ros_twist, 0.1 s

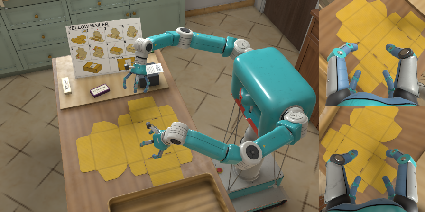R 669 -175 179, 36 47 -81, -15 -82 -55, 85, tips 0 -49 123, 49 0 123, 0 49 123, -49 0 123. L 676 171 171, 35 -48 -80, -10 -87 48, 85, tips 0 49 124, 49 0 123, 0 -49 123, -49 0 123. Base. Camera 869 999 1329, -18 -65 -73, -96 28 -2

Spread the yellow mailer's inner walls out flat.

right_twist: {linear: {x: 0.108, y: 0.024, z: -0.091}, angular: {x: -0.17, y: -0.41, z: 0.68}}
right_gripper: {position: 0.085}
right_thumb: {thumb_x: 0.000, thumb_y: 0.000, thumb_z: 0.000}
right_index: {index_x: 0.000, index_y: 0.000, index_z: 0.000}
right_middle: {middle_x: 0.000, middle_y: 0.000, middle_z: 0.000}
right_ring: {ring_x: 0.000, ring_y: 0.000, ring_z: 0.000}
left_twist: {linear: {x: 0.100, y: 0.042, z: -0.067}, angular: {x: -0.18, y: -0.14, z: -0.01}}
left_gripper: {position: 0.085}
left_thumb: {thumb_x: 0.000, thumb_y: 0.000, thumb_z: 0.000}
left_index: {index_x: 0.000, index_y: 0.000, index_z: 0.000}
left_middle: {middle_x: 0.000, middle_y: 0.000, middle_z: 0.000}
left_ring: {ring_x: 0.000, ring_y: 0.000, ring_z: 0.000}
cmd_vel: {linear: {x: 0.000, y: 0.000}, angular: {z: 0.00}}
